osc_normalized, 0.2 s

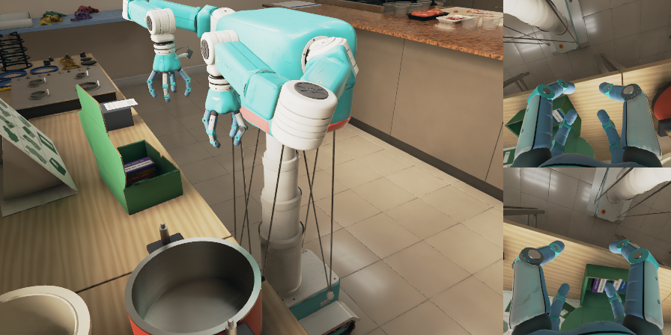R 291 -188 199, 1 1 -100, 49 87 1, 86, tips 0 -50 123, 49 0 123, 0 49 123, -50 0 123. L 292 198 198, 2 -2 -100, -49 87 -3, 50, tips 0 32 123, 32 0 123, 0 -32 123, -32 0 123. Base. Camera 650 982 607, -41 -76 -50, -87 50 -4

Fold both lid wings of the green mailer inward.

[0.190, -0.024, 0.043, 0.058, -0.038, 0.180, -0.04, 0.000, 0.074, 0.000, -0.077, 0.000, 0.000, 0.000, -0.077, 0.000, 0.083, 0.000, 0.000, 0.194, -0.069, 0.056, -0.070, -0.055, -0.152, 0.39, 0.000, -0.050, -0.012, -0.066, 0.000, -0.022, 0.000, 0.063, -0.018, 0.063, 0.000, -0.018, 0.000, 0.000, 0.000]
